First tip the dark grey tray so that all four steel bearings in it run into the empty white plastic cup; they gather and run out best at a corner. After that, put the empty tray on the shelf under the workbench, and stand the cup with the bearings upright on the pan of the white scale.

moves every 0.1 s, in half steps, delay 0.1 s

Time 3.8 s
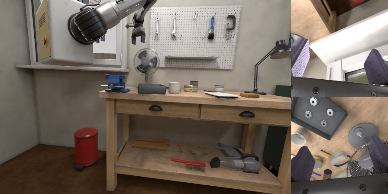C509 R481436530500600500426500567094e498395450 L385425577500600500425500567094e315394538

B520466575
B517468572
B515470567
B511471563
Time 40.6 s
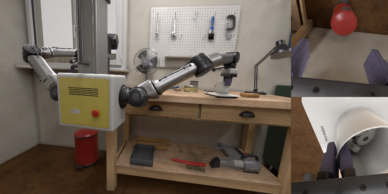C509 R639513475500600506497494600007e572485430 L348504547500600500402500519094e308474478

hold
R500502500
hold
hold
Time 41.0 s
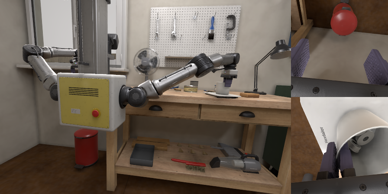C509 R640514475500600507497493600007e572486429 L349504547500600500402500519094e308474478

R500504500500500500521
hold
hold
hold
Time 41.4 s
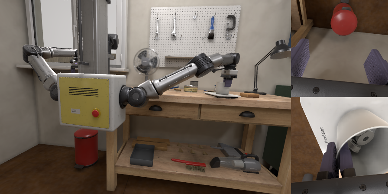C509 R640514475500600507497493600007e572486429 L349504547500600500402500519094e308474478

hold
hold
hold
hold
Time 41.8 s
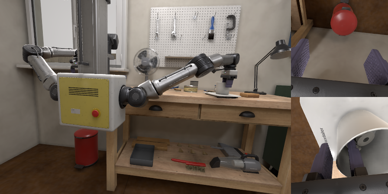C509 R639515475500600507497493600028e572486428 L348504547500600500402500519094e308474478

R498488500
R496468501
R490452498500500500507
R476446491
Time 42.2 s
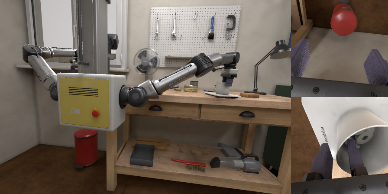C509 R639512475500600507497493600028e572485430 L348504547500600500402500519094e308474478

R457444484500500500520
R440450479
R427456475500500500519
R423466473e468466420
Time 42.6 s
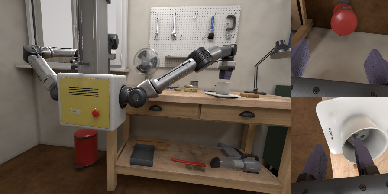C509 R631500472500600507497493600048e568478422 L349504547500600500402500519094e308474478

R430474476500500502513
R440482481
R460488488
R483494495
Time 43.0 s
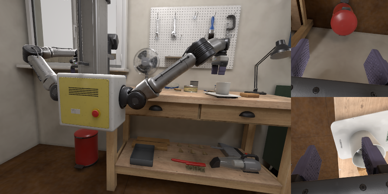C509 R616494467500600507497493600070e562472407 L348504547500600500402500519094e308474478

hold
hold
hold
hold
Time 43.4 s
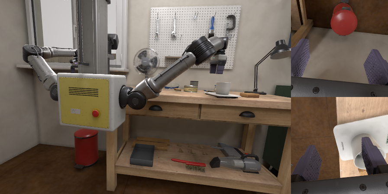C509 R614493466500600507497493600070e561472406 L349504547500600500402500519094e308474478

hold
hold
R500500500
hold
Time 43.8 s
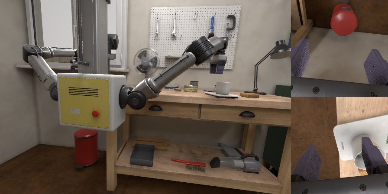C509 R614493466499600507497493600070e561472406 L348504547500600500402500519094e308474478

hold
hold
hold
hold
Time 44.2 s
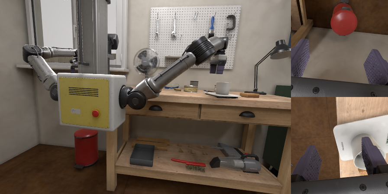C509 R614493466499600507497493600070e561472406 L348504547500600500402500519094e308474478

done
